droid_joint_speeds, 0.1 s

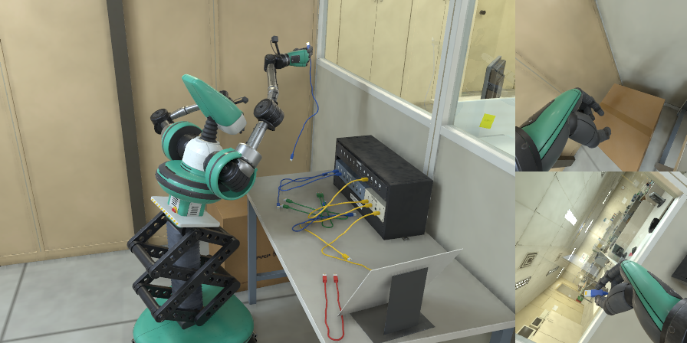R joints 150 -9 -95 44 -139 66 -16, 700 98 1386, 87 48 13, 48 -88 2, 0, tips 11 36 124, 19 58 126, 6 45 63, -10 43 56, -22 42 51. L joints 107 88 -63 129 -109 92 -99, 490 345 962, 14 -17 -98, -76 -65 0, 14, tips 15 -27 124, 15 -68 126, 6 -43 74, -10 -40 66, -21 -39 59. Torso joints 117. Base. Camera -757 -1633 1776, 51 75 -41, 83 -56 0

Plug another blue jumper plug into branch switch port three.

[0.01, -0.01, 0.01, -0.02, 0.01, 0.00, -0.01, 1.00, 0.000, 0.000, 0.000, 0.000, 0.000, 0.000, 0.000, 0.000, 0.000, 0.000, 0.000, 0.000, 0.000, 0.000, 0.000, 0.01, 0.01, 0.01, 0.01, 0.01, 0.01, 0.00, 0.86, 0.000, 0.000, 0.000, 0.000, 0.000, 0.000, 0.000, 0.000, 0.000, 0.000, 0.000, 0.000, 0.000, 0.000, 0.000, 0.000, 0.000, 0.000, 0.00]
